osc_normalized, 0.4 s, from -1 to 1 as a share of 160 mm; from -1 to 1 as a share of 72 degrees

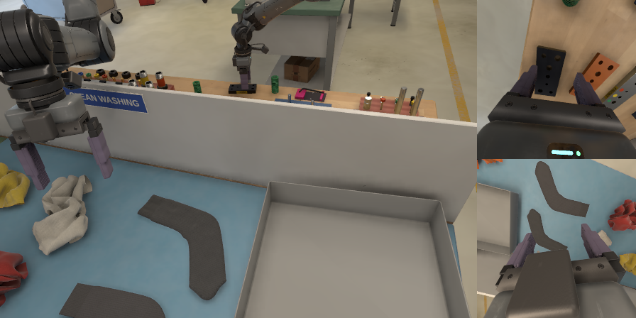R 598 -222 384, 24 0 -97, 0 -100 0, 94. L -222 185 51, 0 0 -100, 96 -29 0, 72. Base. Camera 1017 15 727, -75 6 -66, 16 98 -9

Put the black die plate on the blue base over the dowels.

[0.000, 0.000, 0.000, 0.000, 0.000, 0.000, -1.00, -0.122, -0.080, -0.060, 0.000, 0.000, 0.000, -0.54, 0.000, 0.000, 0.000]
